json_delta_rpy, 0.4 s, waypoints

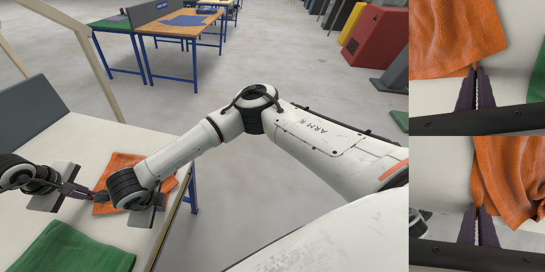R 395 8 815, 21 -12 -97, 84 -48 24, 6. L 532 223 815, 21 -13 -97, -83 50 -24, 4. Base. Head -24 46. Camera 142 -33 1362, 64 -29 -71, -41 -91 0

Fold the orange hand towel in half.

{"right": {"position": {"x": 6.2, "y": -3.2, "z": 18.8}, "rotation": {"roll": -0.5, "pitch": 0.2, "yaw": -0.4}}, "left": {"position": {"x": 4.8, "y": -3.5, "z": 18.7}, "rotation": {"roll": -0.1, "pitch": 0.1, "yaw": -0.1}, "grip": 0.00}, "head": {"pan": 0.5, "tilt": 0.0}}
